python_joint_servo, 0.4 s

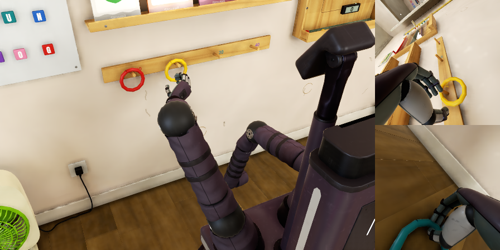R joints -4 91 -9 83 -8 -27 -16, 592 -99 15, -1 0 -100, 91 42 -1, 12, tips 15 26 139, 21 52 140, 4 54 140, -13 48 136, -27 50 121. L joints -5 14 7 126 -33 -49 -73, 693 102 743, 100 1 -5, -2 96 -28, 34, tips 15 -18 140, 21 -67 141, 4 -66 141, -12 -67 136, -27 -69 121. Torso joints 52. Camera -479 554 1442, 74 -33 -59, -41 -91 -1
right.servo_j([-0.063, 1.589, -0.165, 1.453, -0.146, -0.474, -0.273])
right.gripper.move(0.012)
right.move_thumb(0.015, 0.026, 0.139)
right.move_index(0.021, 0.052, 0.140)
right.move_middle(0.004, 0.054, 0.140)
right.move_ring(-0.013, 0.048, 0.136)
right.move_little(-0.027, 0.050, 0.121)
left.servo_j([-0.093, 0.237, 0.114, 2.194, -0.569, -0.852, -1.266])
left.gripper.move(0.034)
left.move_thumb(0.015, -0.018, 0.140)
left.move_index(0.021, -0.067, 0.141)
left.move_middle(0.004, -0.066, 0.141)
left.move_ring(-0.012, -0.067, 0.136)
left.move_little(-0.027, -0.069, 0.121)
torso.move(0.052)

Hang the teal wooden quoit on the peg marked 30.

right.servo_j([-0.071, 1.568, -0.164, 1.477, -0.141, -0.478, -0.274])
right.gripper.move(0.000)
right.move_thumb(0.016, 0.046, 0.134)
right.move_index(0.020, 0.043, 0.136)
right.move_middle(0.004, 0.048, 0.138)
left.move_middle(0.004, -0.067, 0.140)
left.move_little(-0.027, -0.070, 0.121)
